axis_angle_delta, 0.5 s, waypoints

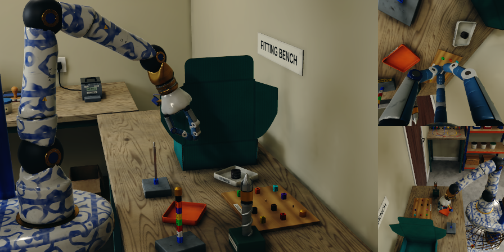R 474 137 1047, 41 1 -91, 91 1 41, 8, tips 0 -8 147, 13 6 148, -12 6 148. Base. Camera 180 -1390 1554, 18 94 -30, 98 -19 -3

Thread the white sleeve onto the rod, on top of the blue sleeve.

position: -11.3 7.4 -0.8; rotation: 0.02 0.90 -0.45 1.8; gripper: 0.0; thumb: 0.0 0.0 0.0; index: -0.4 -0.1 -0.1; middle: 0.3 -0.1 -0.2
base: 0.0 0.0 0.0
